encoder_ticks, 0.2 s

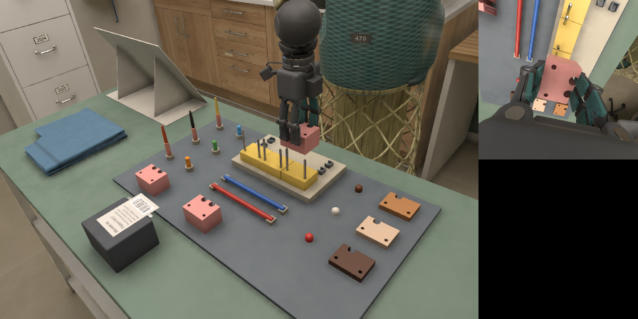R joints 146 2 24 111 -23 -40 -35, 667 -28 180, 1 1 -100, -95 30 0, 54. Torso joints 648. Base. Camera 1342 215 618, -70 -42 -58, -45 89 -10
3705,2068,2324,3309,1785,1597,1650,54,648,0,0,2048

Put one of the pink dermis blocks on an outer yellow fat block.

3700,2067,2322,3309,1784,1602,1650,44,648,0,0,2048
